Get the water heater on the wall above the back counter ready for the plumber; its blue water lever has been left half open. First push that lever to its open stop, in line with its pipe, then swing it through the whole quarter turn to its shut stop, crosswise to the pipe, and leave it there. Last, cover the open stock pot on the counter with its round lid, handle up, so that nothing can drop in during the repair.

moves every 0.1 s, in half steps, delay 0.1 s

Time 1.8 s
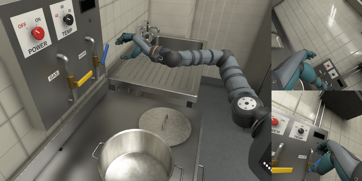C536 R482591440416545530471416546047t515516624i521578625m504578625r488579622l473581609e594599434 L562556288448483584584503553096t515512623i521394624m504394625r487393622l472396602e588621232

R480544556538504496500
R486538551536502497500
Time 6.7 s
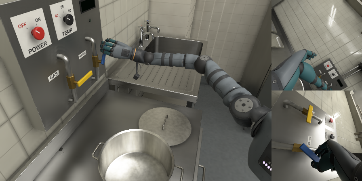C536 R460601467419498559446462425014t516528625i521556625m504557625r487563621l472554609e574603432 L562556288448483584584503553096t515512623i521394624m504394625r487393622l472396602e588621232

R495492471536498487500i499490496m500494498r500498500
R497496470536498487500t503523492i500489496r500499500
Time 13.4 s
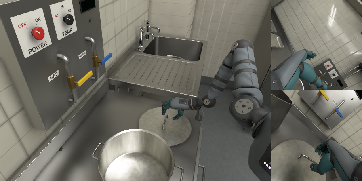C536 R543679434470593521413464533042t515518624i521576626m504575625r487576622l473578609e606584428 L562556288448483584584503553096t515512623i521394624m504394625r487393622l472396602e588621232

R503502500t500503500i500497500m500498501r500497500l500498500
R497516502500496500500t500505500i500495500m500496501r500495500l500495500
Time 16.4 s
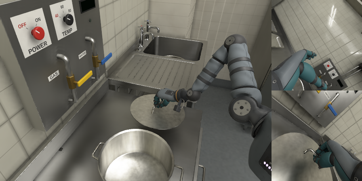C536 R527667441476593528424464554000t515544623i520554625m504550625r488555621l472549609e596578426 L562556288448483583584503554096t515512623i521394624m504394625r487393622l472396602e588621232

hold
Rt501516493i500488495r500498499
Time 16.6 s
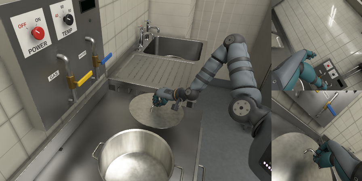C536 R527667441476593528424464554000t515544623i520554625m504550625r488555621l472549609e596578426 L562556288448483584584503553096t515512623i521394624m504394625r487393622l472396602e588621232

hold
hold
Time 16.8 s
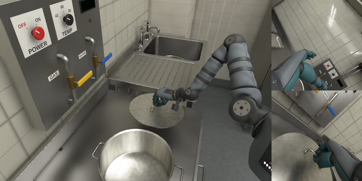C536 R527667441476593528424464554000t515543623i520553625m504549625r488554621l472549609e596578426 L562556288448483584584503553096t515512623i521394624m504394625r487393622l472396602e588621232

R500498497
hold
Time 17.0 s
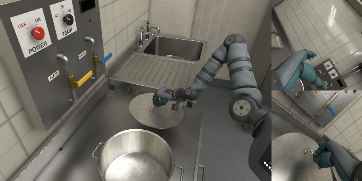C536 R527667441476593528424464554000t515543623i521553625m504549625r488554621l472549609e596578426 L562556288448483584584503553096t515512623i521394624m504394625r487393622l472396602e588621232

hold
hold
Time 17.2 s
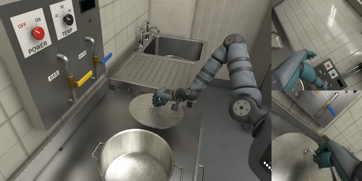C536 R526667441476593528424464554000t515543623i521553625m504549625r488554621l473549609e596578426 L562556288448483584584503553096t515512623i521394624m504394625r487393622l472396602e588621232

R498472497500508500500
R491448495500516500500
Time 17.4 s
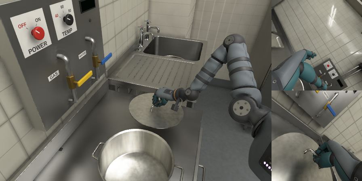C536 R526666441476593528425464555000t515543623i521553625m504549624r488554621l472549609e596577425 L562556288448483584584503553096t515512623i521394624m504394625r487393622l472396602e588621232

R477436487502520499500
R463434478502518499500
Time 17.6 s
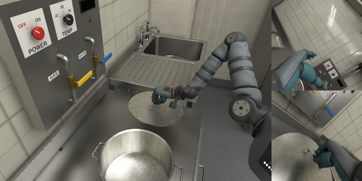C536 R525660440478593530429464560000t515543623i521553625m504549624r488554621l473549609e594572422 L562556288448483584584503554096t515512623i521394624m504394625r487393622l472396602e588621232

R448436462500514497500
R438442447500510500500e465508504
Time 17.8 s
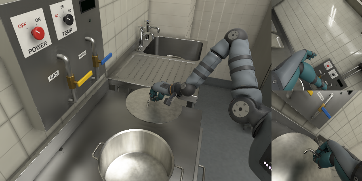C536 R520653437481593532432464564000t515543623i521553625m504549624r488554621l473549609e590569419 L562556288448483583584503554096t515512623i521394624m504394625r487393622l472396602e588621232

R438452429500504500500e462534522
R445460419500498500500
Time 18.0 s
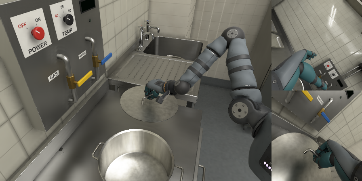C536 R512647431483593533434464567000t515543623i521553625m504549624r488554621l473549609e586573422 L562556288448483583584503554096t515512623i521394624m504394625r487393622l472396602e588621232

R453468407500492500500
R458476401500488500500
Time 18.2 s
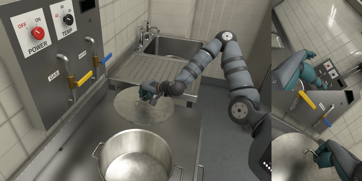C536 R506644422483593533433465566000t515543623i521553625m504549624r488554621l473549609e579575422 L562556288448483584584503554096t515512623i521394624m504394625r487393622l472396602e588621232

R466482397500486500500e427524494
R475488396500482500500e428518482
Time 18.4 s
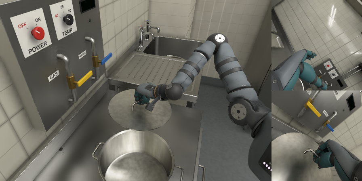C536 R502642410482593532430465562000t515543623i521553625m504549624r488554621l473549609e571578422 L562556288448483583584503554096t515512623i521394624m504394625r487393622l472396602e588621232

R482492392500478500500t501516493m501496498e431506470
R488496393500476500500e439490457
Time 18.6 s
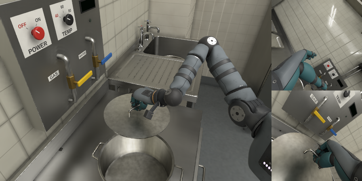C536 R499641399481593531426465557000t515543623i521553625m504549624r488554621l473549609e564579419 L562556288448483583584503554096t515512623i521394624m504394625r487393622l472396602e588621232

R494500391498472501500e447478445
R500504389498468501500
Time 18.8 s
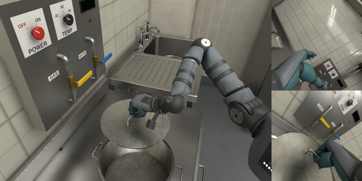C536 R498641387478593530421465550000t515543623i521553625m504549625r488554621l473549609e558577413 L562556288448483583584503554096t515512623i521394624m504394625r487393622l472396602e588621232

R505508395497464500500
R508510405499462498500
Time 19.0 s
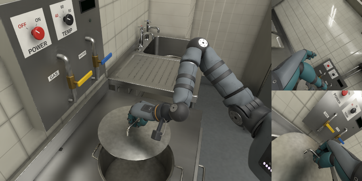C536 R498642375475593527415466540000t515543623i521553625m504549625r488554621l473549609e553574407 L562556288448483583584503554096t515512623i521394624m504394625r487393622l472396602e588621232

R508510423500462500500t501515494m500496499
R509512440498464501500
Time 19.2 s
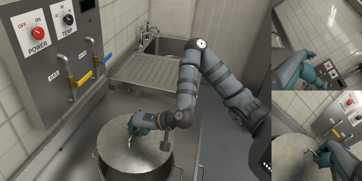C536 R498644366472593523410466528000t515543623i521553625m504549625r488554621l473549609e551573403 L562556288448483583584503554096t515512623i521394624m504394625r487393622l472396602e588621232

R508512461498466501500
R507510477500470500500
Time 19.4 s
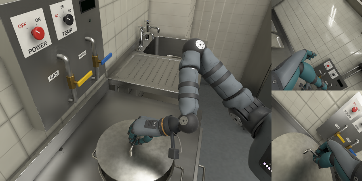C536 R499646360469593519407466516000t515543623i521553625m504549625r488554621l473549609e550574404 L562556288448483583584503554096t515512623i521394624m504394625r487393622l472396602e588621232

R504512489500476500500
R504516495500482500500
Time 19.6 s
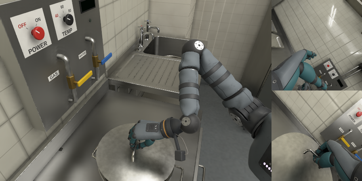C536 R499647358468593516406466506000t515543623i521553625m504549625r488554621l473549609e551576406 L562556288448483584584503553096t515512623i521394624m504394625r487393622l472396602e588621232

R503522498500490500500
R504528499
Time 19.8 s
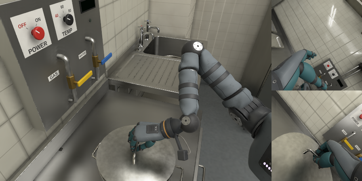C536 R499650357467593514406466500000t515543623i521553625m504549625r488554621l473549609e550578407 L562556288448483584584503553096t515512623i521394624m504394625r487393622l472396602e588621232

R504526499
R503516500
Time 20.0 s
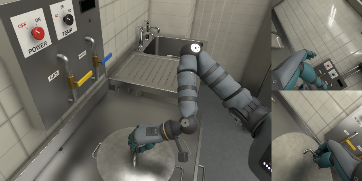C536 R499653357467593514406466500000t515543623i521553625m504549625r488554621l473549609e548579406 L562556288448483584584503553096t515512623i521394624m504394625r487393622l472396602e588621232

Rm501495497
R503504500499500498500i499490496l502499500
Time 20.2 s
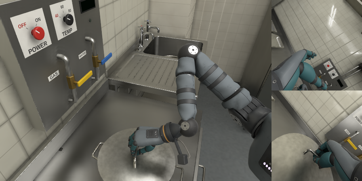C536 R499654357466593514406466500000t515543623i521552624m504548625r488554621l472549609e548580406 L562556288448483584584503553096t515512623i521394624m504394625r487393622l472396602e588621232

hold
hold
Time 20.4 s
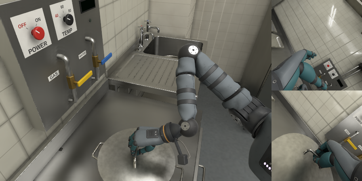C536 R499654357466593514406466500000t515543623i520552625m505548625r488554620l473549609e548580406 L562556288448483584584503553096t515512623i521394624m504394625r487393622l472396602e588621232

Rt501512496i500492497m500497498l501499500
R503500500500500500500t500504499i500497499m500499499l501500500
Rt500499500i500501500m500501500r500501500l500501500
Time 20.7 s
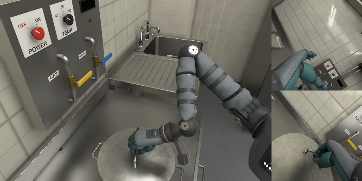C536 R499654357467593515406466499000t515542624i521553625m505548625r488554620l473549609e548579406 L562556288448483584584503553096t515512623i521394624m504394625r487393622l472396602e588621232

Ri500501500m500501500r500502500l500502500
Rt500498500i500502500m500502500r500503500
R504498499t500498500i500502500m500503500r500503500l501503500
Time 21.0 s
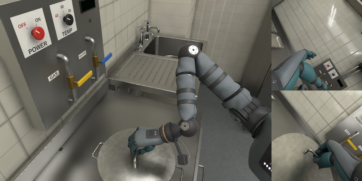C536 R499654357467593515406466499000t515541624i521554625m505549625r488556620l472551609e548579406 L562556288448483584584503553096t515512623i521394624m504394625r487393622l472396602e588621232

R504490499t500494500i500506500m500507501r500506500l500507500
R506478498t500488500i500512500m500511499r500510501l500516500
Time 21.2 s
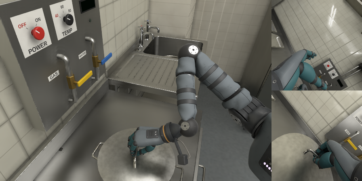C536 R499653357467593515406466499001t515539624i521556625m505553625r488558620l473553609e548579406 L562556288448483584584503553096t515512623i521394624m504394625r487393622l472396602e588621232

R508464497t500483500i500516500m500515500r500515501l499518500
R508448497t500480501i500518501m500519501r500517501l499520500
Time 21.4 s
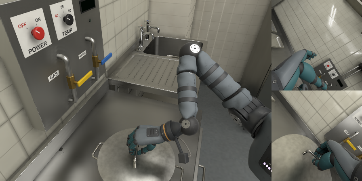C536 R500650357467593514406466500019t515530624i521566625m505561624r488566621l472565609e550578407 L562556288448483584584503553096t515512623i521394624m504394625r487393622l472396602e588621232

R504432499t500480501i500518501m500518501r499519500l499518501e537470509
R502420499i500513500m499515500l501515500
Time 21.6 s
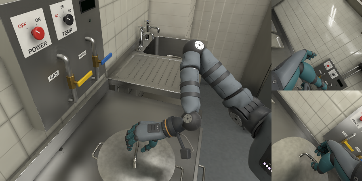C536 R500643357467593514406466500044t515517625i521578626m505574626r488578622l471578610e554575408 L562556288448483584584503553096t515512623i521394624m504394625r487393622l472396602e588621232

R499418498m499511500r500507500
R494422499l501504499
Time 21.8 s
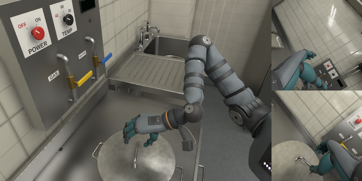C536 R500634357467593514406466500057t515511625i521584625m504582625r487585621l472585609e559572410 L562556288448483584584503553096t515512623i521394624m504394625r487393622l472396602e588621232

R493436501m500503500
R496452501l500501500
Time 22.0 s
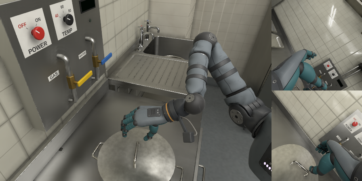C536 R499626357467593514406466499060t515510625i521585625m504584626r488585622l472587609e563570411 L562556288448483584584503553096t515512623i521394624m504394625r487393622l472396602e588621232

R498474501
R500490500
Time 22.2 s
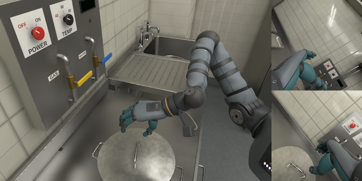C536 R498623357467593514406466499060t515510625i521585625m504585625r488585622l472587609e564569411 L562556288448483584584503553096t515512623i521394624m504394625r487393622l472396602e588621232

hold
hold
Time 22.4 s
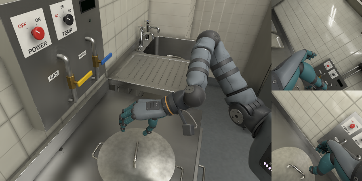C536 R498623357467593514406466499060t515510625i521585625m504585625r488585622l472587609e564569411 L562556288448483584584503553096t515512623i521394624m504394625r487393622l472396602e588621232

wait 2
R504500502
hold
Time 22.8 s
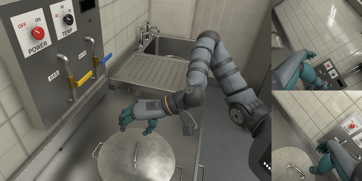C536 R498623357467593514406466499060t515510625i521585625m504585625r488585622l472587609e564569411 L562556288448483584584503553096t515512623i521394624m504394625r487393622l472396602e588621232

hold
hold
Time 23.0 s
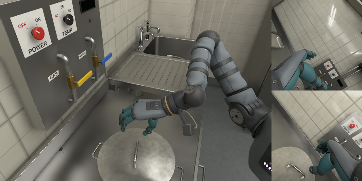C536 R498623357467593514406466499060t515510625i521585625m504585625r488585622l472587609e564569411 L562556288448483584584503553096t515512623i521394624m504394625r487393622l472396602e588621232

hold
hold
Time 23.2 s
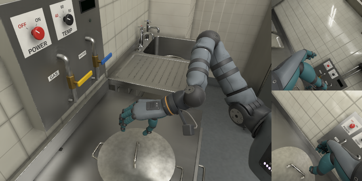C536 R498623357467593514406466499060t515510625i521585625m504585625r488585622l472587609e564569411 L562556288448483584584503553096t515512623i521394624m504394625r487393622l472396602e588621232

hold
hold
